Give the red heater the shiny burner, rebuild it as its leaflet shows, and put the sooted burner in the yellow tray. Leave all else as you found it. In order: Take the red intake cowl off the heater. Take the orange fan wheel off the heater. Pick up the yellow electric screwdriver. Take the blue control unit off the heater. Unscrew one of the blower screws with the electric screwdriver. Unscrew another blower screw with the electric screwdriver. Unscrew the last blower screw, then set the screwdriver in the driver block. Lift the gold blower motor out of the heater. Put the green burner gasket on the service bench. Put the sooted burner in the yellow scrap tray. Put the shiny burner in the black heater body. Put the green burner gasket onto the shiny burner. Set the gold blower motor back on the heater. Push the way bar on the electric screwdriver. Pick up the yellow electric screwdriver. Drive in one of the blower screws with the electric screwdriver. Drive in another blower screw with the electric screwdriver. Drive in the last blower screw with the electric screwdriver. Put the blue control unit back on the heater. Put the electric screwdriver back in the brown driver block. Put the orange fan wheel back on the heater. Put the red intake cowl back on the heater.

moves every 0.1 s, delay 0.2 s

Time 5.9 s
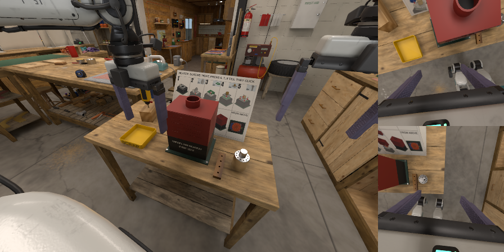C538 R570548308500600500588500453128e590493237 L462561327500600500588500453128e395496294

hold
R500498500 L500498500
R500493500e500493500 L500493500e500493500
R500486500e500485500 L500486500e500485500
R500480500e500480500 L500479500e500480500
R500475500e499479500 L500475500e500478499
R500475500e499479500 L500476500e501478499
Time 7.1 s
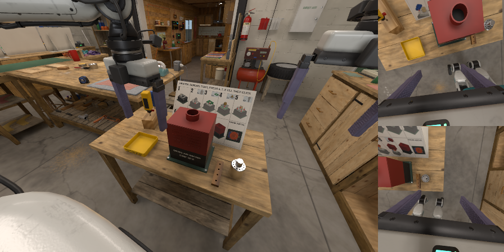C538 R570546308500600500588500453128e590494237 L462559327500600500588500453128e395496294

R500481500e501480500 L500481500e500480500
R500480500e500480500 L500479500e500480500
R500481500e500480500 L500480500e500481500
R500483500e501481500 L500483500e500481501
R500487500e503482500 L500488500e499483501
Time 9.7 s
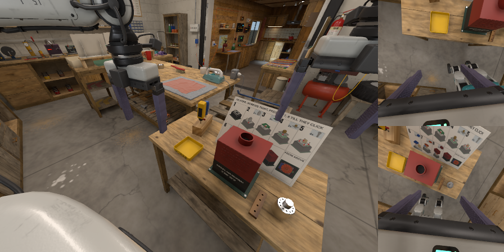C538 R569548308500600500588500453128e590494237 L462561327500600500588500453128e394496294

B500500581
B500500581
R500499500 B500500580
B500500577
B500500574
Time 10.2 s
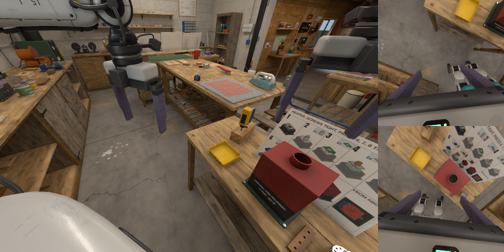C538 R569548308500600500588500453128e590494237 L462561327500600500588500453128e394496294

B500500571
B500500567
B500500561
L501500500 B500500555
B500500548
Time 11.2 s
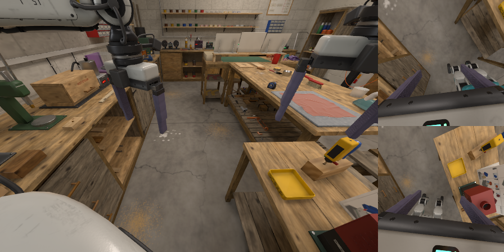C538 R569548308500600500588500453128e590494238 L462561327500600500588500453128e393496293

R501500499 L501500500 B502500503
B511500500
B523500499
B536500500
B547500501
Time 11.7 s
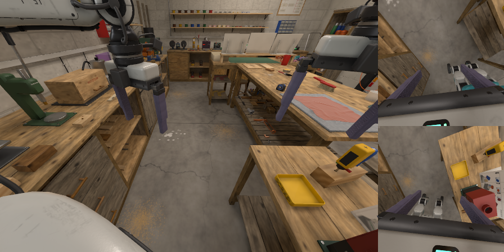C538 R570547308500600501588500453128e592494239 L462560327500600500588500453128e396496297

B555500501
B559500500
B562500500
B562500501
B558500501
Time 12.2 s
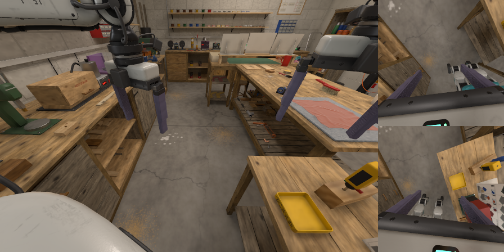C538 R570548308500600500588500452128e591493237 L462561327500600500588500453128e395496294

L500500500 B552500500
B544500500
B534500500
B522500500
hold
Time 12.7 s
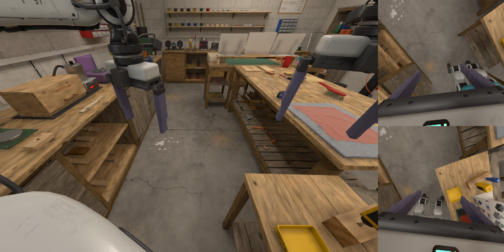C538 R569548308500600500588500452128e590493237 L462561327500600500588500453128e394496294

R499499498 B501500497
B499500490
B500500482
B500500474
B500500466
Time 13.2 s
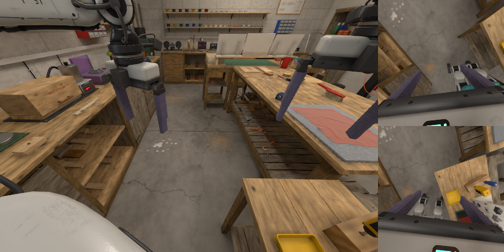C538 R570548308500600500588500453128e591494237 L462560327500600500588500453128e395496295

B500500459
R501500499 L501500500 B501500453
B501500447
R501500500 B500500441
B500500435
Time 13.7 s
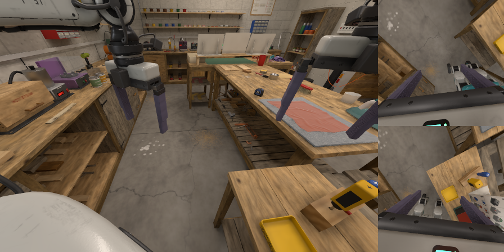C538 R570548308500600500588500453128e591494234 L462561327500600500588500453128e397496296

B500500431
L501500500 B500500427
B500500424
B500500421
R500500499 B500500419
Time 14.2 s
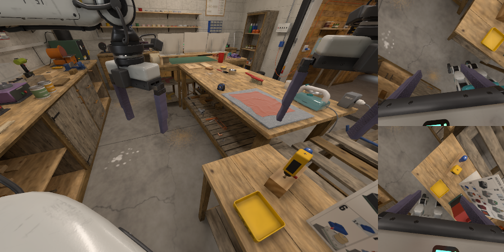C538 R570548308500600500588500452128e591494236 L463561327500600500588500453128e395495294

B500500418
B500500419
B500500419
B500500420
B500500422
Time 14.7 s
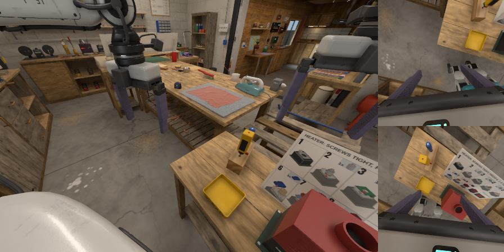C538 R570548308500600500588500452128e592494233 L463561327500600500588500453128e398495297

B500500425
B500500428
R500500500 B500500432
B500500437
B500500443
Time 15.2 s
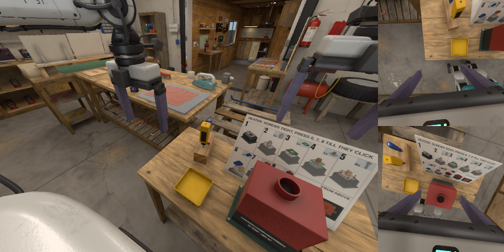C538 R570548308500600500588500453128e591494236 L463561327500600500588500453128e395495294

B500500449
B500500455
L499500500 B500500462
R499500501 B500500469
B500500476
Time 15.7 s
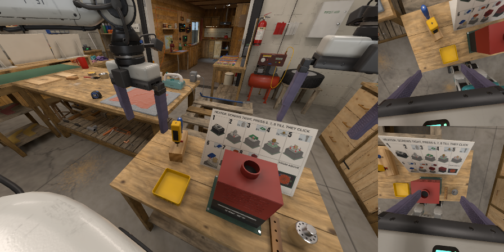C538 R570548308500600500588500453128e591494236 L463561327500600500588500453128e395495294

B500500484
R499500500 L499500500 B500500492
hold
hold
hold
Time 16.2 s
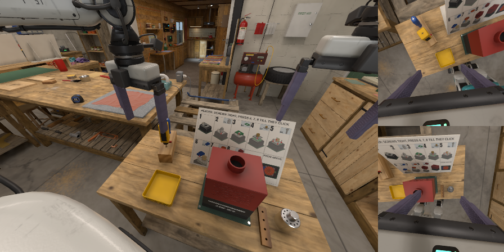C538 R570548308500600500588500452128e591494237 L462561327500600500588500453128e395496294

hold
R502501500 L500500500500500500460
R512506501 L500500500500500500460
R524513502 L500500500500500500460
R536518502
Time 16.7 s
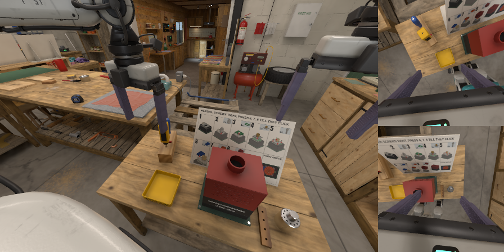C538 R570548308500600500588500453128e591494237 L462561327500600500588500453128e395496294

R541521502
R536519502 L500500500500500500473
R527514502
R514507501
hold
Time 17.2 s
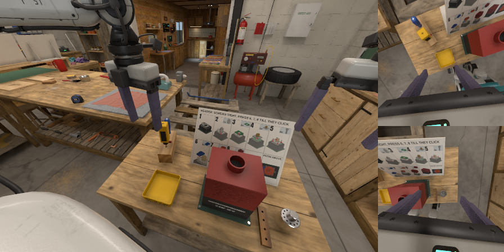C538 R590558309499600500588501453128e599501235 L462561327500600500588500453088e394496294

hold
hold
hold
hold
L490503508503492503500
L479507517506484505500
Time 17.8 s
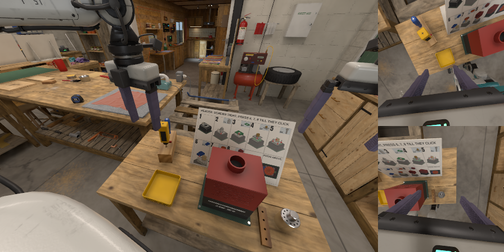C538 R591559309500600500588500452128e599502235 L462561327500600500588500453080e394496294

L468509524510477506500
L459509528513471507500
L452508529516468506500
L449506528517467503500
L451502521516470499500
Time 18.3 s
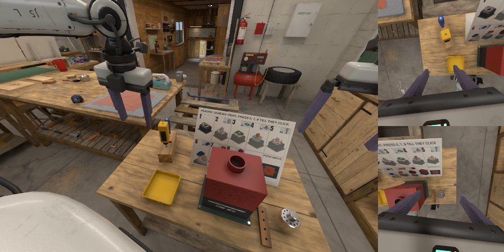C538 R591559309500600500588500453128e599502235 L449564337489599512598512485080e391497291

L457500514514476496500
L469500506510484494500
L480500502507490494500
L487499499505494494500e485523487
L492499498503497494500e489514486
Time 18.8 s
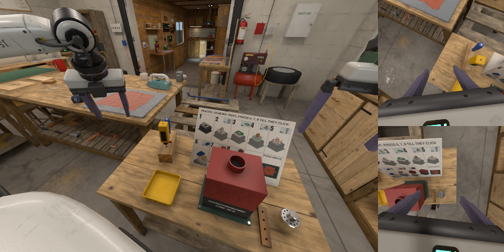C538 R591559309500600500588500453128e599502235 L426566347483594530593505536080e376512283

L496499498502498496500
L499500499500499499500
hold
hold
L497499499502499496500
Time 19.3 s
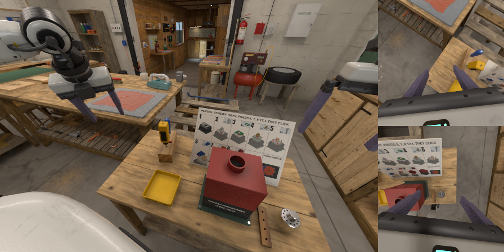C538 R591559309500600500588500452128e599502235 L422565346490593534591495542080e371519278

L496498498504499490500
L498496496505500485500
L502494496507500481500
L508491499510502476500
L513486502512504472500
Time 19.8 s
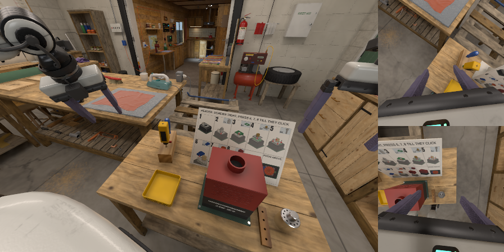C538 R591559309500600500588500453128e599502235 L421565345502592538589481542080e368519268

L518480505514507470500
L524476508517509469500
L533474511517511470500
L542474512516515473500
L554479510512520479500
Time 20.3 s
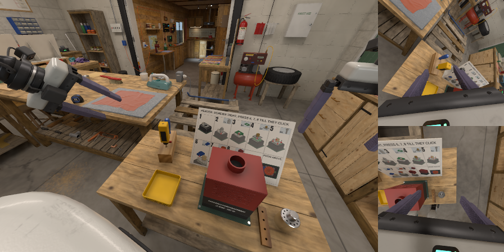C538 R591559309500600500588500453128e599502235 L429556347550566556568430522080e364531244

L564486506508523487500
L568496500504525497500
L567506494501525506500
L562515490499523515500
L554521489499520521500
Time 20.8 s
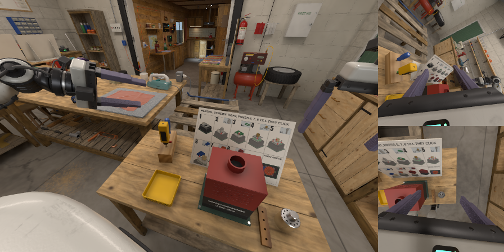C538 R591559309500600500588500452128e599502235 L460546351586535538542410487080e364543263

L543525493499516527500
L531527497500511531500
L521525504503504534500e550482555
L512520511506499535500
L505509518510494535500
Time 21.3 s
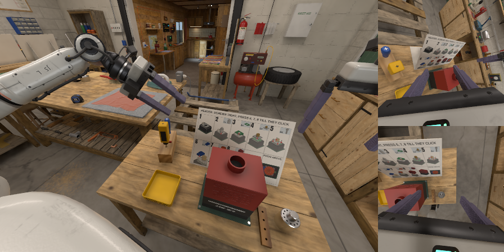C538 R591559309500600500588500452128e599502235 L488560347566575507573439469080e387535307

L501502521513491532500
L499495520514490525500
L500493514511492518500
L507497500505496510500
L516503485499499504500
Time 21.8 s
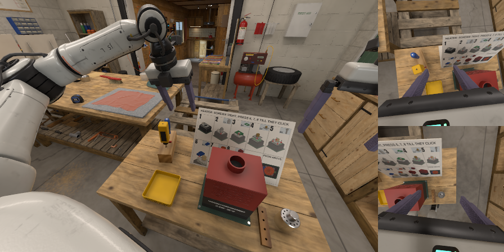C538 R591559309500600500588500452128e599502235 L489563356517595527596490473080e409525320

L525508474495501502500e521494505
L531510467493501501500e527493505
L533510464492501501500
L534510464492502502500
L534510464492502502500
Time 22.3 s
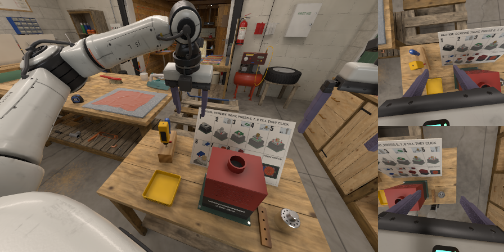C538 R591559309500600500588500452128e599502235 L500564347506596526597501476080e424520323

L534509463492501502500
L534509464493501501500
L534510464493501501500
L533510465492501501500
L531509466493502501500
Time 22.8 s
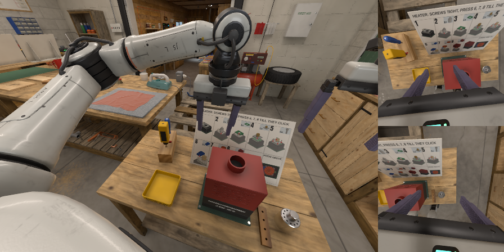C538 R591559309500600500588500452128e599502235 L518569327502599512596501474080e444519325

L525507473494502501500
L518505481496501501500
L509503490498500500500
hold
hold
